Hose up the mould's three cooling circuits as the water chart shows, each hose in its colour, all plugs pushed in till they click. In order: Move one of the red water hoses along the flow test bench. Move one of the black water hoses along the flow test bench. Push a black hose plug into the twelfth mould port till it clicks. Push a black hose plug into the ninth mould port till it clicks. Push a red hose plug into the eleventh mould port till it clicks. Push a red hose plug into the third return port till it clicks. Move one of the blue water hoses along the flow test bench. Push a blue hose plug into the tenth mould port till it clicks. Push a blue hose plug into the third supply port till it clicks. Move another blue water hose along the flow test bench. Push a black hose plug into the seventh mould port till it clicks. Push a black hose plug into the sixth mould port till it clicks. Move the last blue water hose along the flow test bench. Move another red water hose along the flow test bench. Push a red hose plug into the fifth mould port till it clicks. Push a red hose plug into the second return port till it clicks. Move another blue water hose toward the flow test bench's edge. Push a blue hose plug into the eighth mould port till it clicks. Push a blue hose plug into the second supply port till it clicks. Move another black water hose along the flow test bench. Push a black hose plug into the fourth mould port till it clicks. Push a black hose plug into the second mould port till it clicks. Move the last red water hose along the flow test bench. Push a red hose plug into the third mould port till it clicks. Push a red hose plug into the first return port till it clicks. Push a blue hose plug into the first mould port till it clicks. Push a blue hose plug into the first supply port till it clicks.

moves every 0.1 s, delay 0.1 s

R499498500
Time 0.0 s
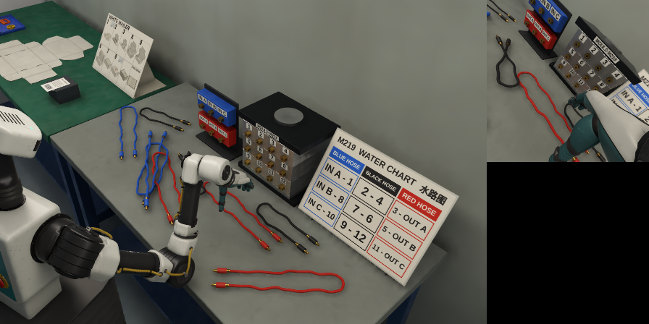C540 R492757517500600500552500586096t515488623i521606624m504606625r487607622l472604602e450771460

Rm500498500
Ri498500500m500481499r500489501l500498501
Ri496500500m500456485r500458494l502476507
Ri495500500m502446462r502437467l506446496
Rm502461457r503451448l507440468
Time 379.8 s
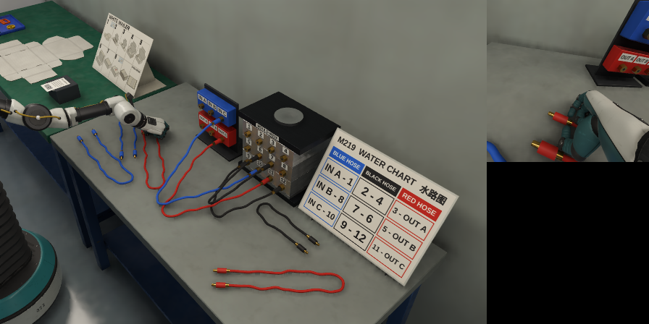C540 R411791648492593536597500523009t517530606i518565608m506543574r490540566l479539559e316733596

Rt500500501i500499500
R498498499t500504501i500495500
hold
Rt500504500i500495500
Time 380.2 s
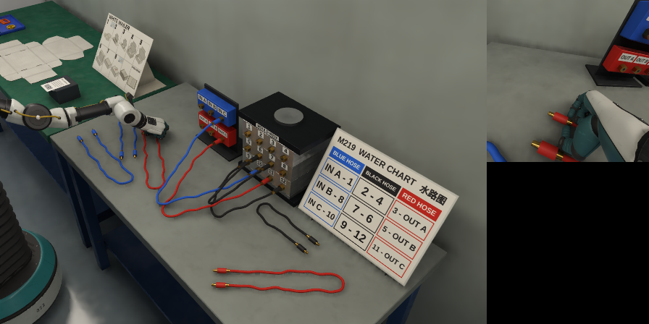C540 R411791648491593536597500523005t518532607i518561608m506543574r490540566l479539559e316733596

Ri501495500
Rt500499500i500499500
Rt500504497i501494496m500500498r500500498l500500499
Rt501511493i502489492m500500497r500500497l500500497
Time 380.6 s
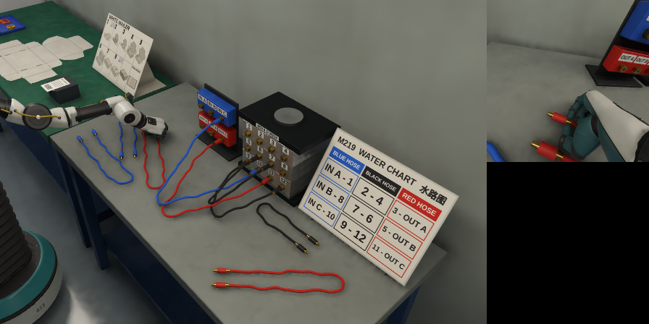C540 R411791648491593536597500523002t518534606i518558607m507543574r490540566l479539559e316733596

Rt502518490i504483489m500500497r500500497
Rt501512494i502488494m500500497r500500497l501501497
Rt500507497i501493497m500500497r500500497
Rt500507497i500493497m500500497r500500497l501501498
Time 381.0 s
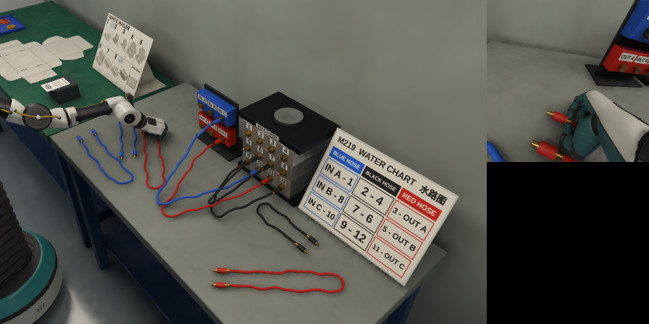C540 R411791648491593536597500523000t518535605i522556607m507543570r490540562l479540555e316733596

Rm500500497r500500497l500500498
Ri501492497m500500497l500500498
Rm500500497r500501497l500500498
R498493499
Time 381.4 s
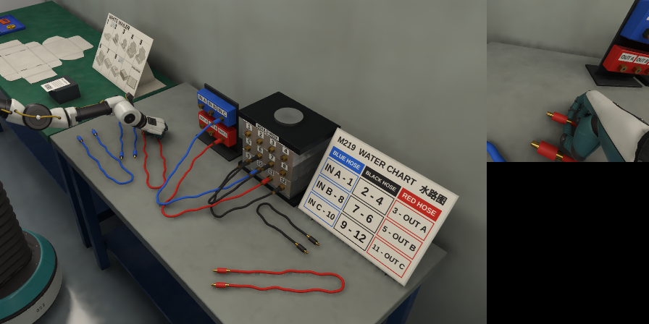C540 R411791648491593536597500523000t517535606i519556607m507543566r490540559l479541553e316733596

R498485499t501508496m500501497r500501498l500501498
R499475499501502500500
R501466499502506500500
R504462498502510500500t501509496i501492496m500501499r500501499
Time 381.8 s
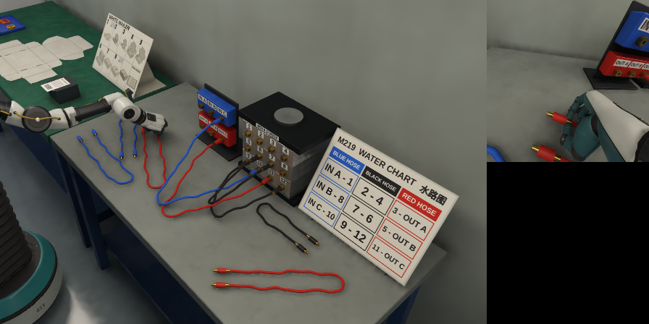C540 R412782648493592537598500519000t517535606i519556608m507544563r490541557l478541551e316734592

R507460498502514500500i501491495
R506462495502516500500t502512494i502489494r499502499
R502463490502517500500t502513493i502488493
R496464484502516500500t502515492i503486492
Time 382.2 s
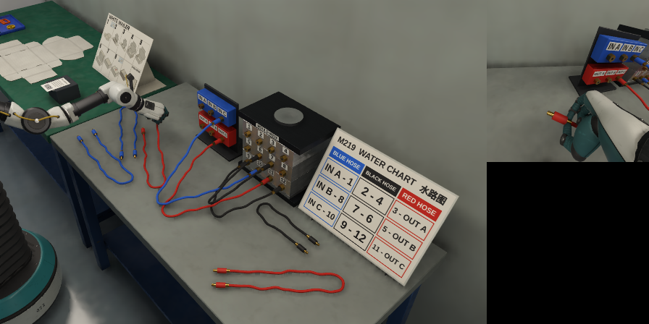C540 R415767646502591541600500497000t517535606i519555607m507545562r490543556l478542551e317734589

R490463479503516500500t502517491i503485491
R486464475503515500500t503518489i504483489
R483465472502513500500
R483469473501510500500
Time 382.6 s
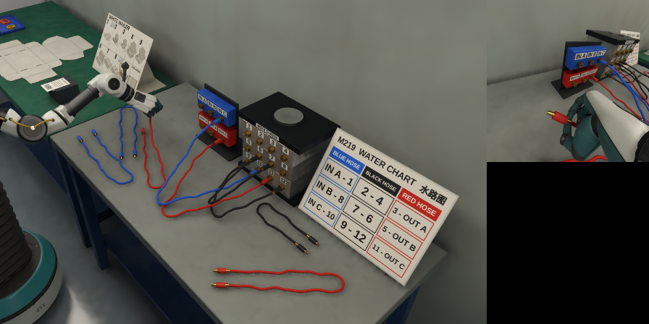C540 R410753636512590543597500475000t517536606i519555607m507545562r490543556l478542551e318735575

R484473477500506500500
R488481484
R493491493500500501500
Rt502516491i503485491
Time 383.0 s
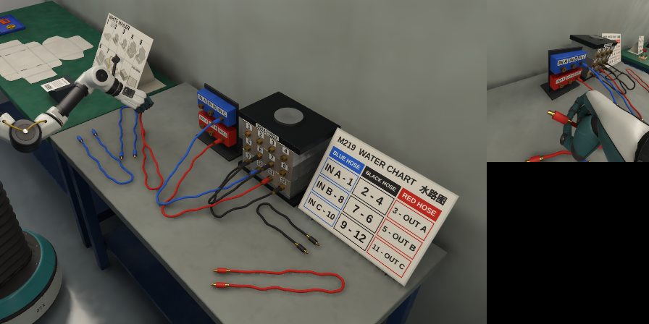C540 R406745629514589543595499469000t517536606i519555607m507545562r490543556l478542551e320730563

Rt501512494i502489494
Rt501508496i501492496
hold
Rt502509496
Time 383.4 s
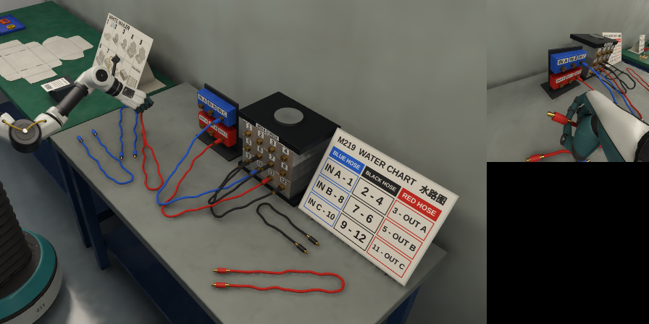C540 R406745629514589543595500470000t517535606i519555608m507545562r490543556l478542551e320730563

B500499500
B499495500
B499490500
B498485500
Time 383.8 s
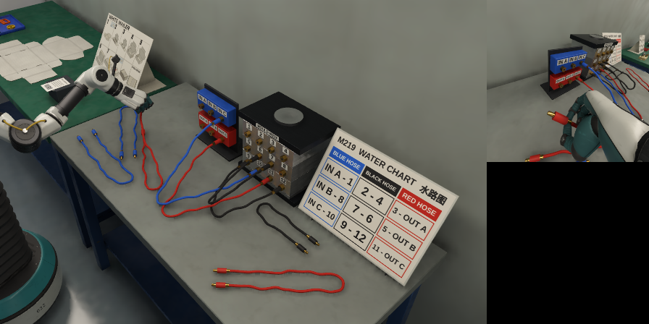C540 R407745629514589542595500470000t517535606i519555608m507545562r490543556l478542551e321730561

B498480500
B497475500
B497470500
B496466500
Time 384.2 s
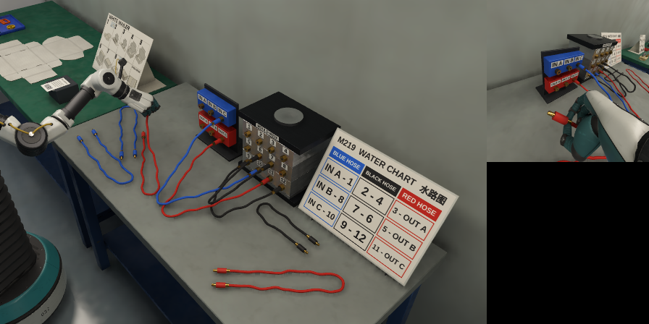C540 R416745622514589543595500470000t517535606i519555608m507545562r490543556l478542551e330730556

B496462500
B495459500
B495456500
B495454500
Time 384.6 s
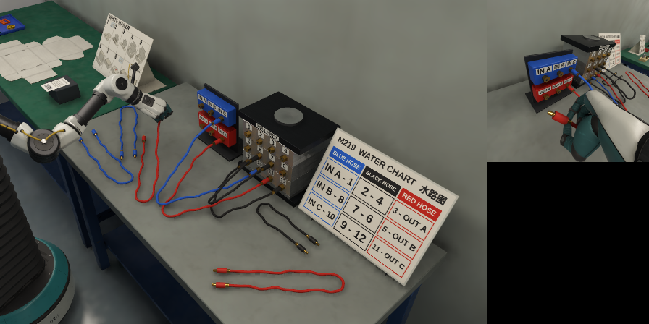C540 R430746612514589543595500470000t517535606i519555608m507545562r490543556l478542551e344730546

B495452500
B494451500
B494452500
B494451500
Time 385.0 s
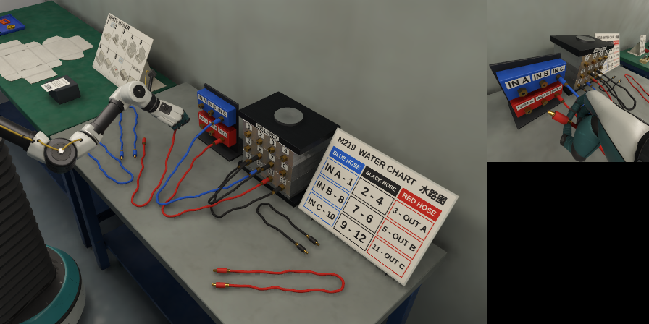C540 R447746600513589543595500470000t517535606i519555608m507545562r490543556l478542551e360730534

B494451499
B495453499
R499498499 B495456500
B495458500
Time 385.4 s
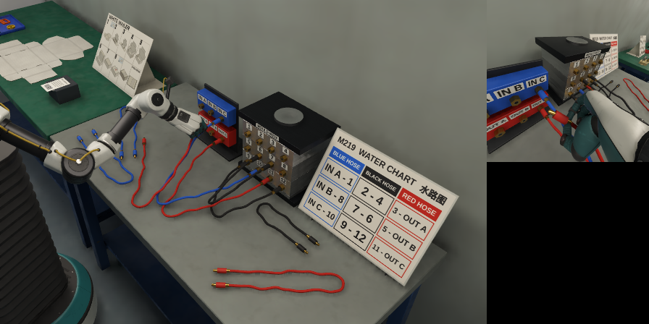C540 R463746588513589543595500469000t517535606i519555608m507545562r490543556l478542551e376730522

B495460500
B496465500
B497468500
B497473500
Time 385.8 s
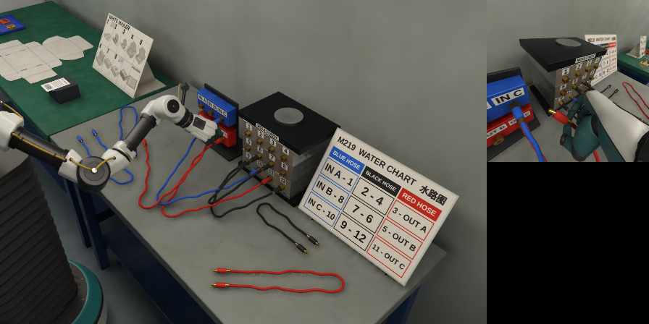C540 R476745579514589543595500469000t517535606i519555608m507545562r490543556l478542551e389730513

B497477500
B498482500
B499487500
B499492500
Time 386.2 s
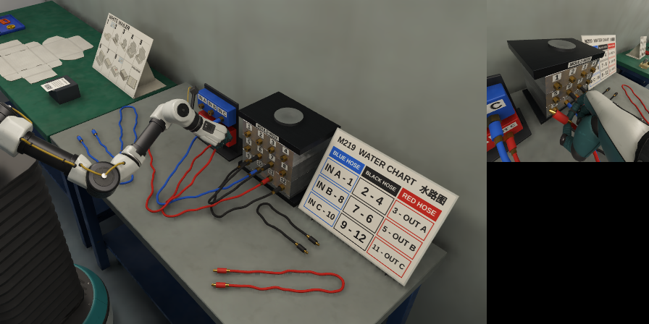C540 R482745574514589543595500469000t517535606i519555608m507545562r490543556l478542551e396730508

hold
hold
hold
hold
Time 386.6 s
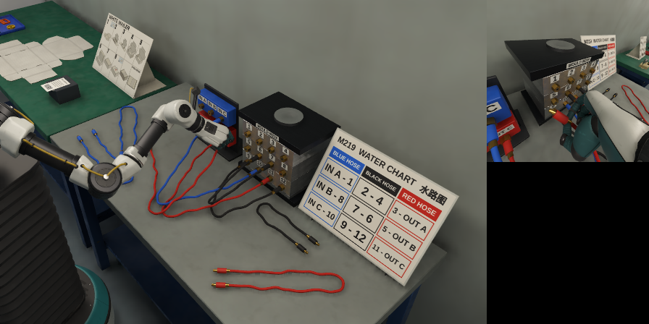C540 R483745574514589543595500469000t517535606i519555608m507545562r490543556l478542551e397730507

hold
hold
hold
hold
